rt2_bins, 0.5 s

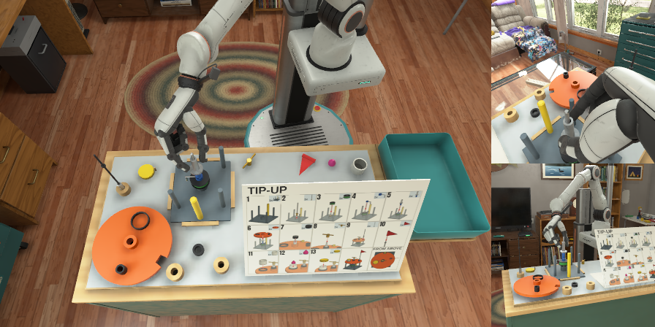R 482 -550 173, 57 21 -79, 34 -94 0, 16, tips 21 41 176, 22 93 179, 9 63 101, -14 58 89, -30 56 80. Camera 920 -484 892, -48 9 -87, 20 98 -1

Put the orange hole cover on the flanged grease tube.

0 122 126 147 128 128 128 215 128 124 128 127 132 127 128 127 131 128 128 130 128 128 130
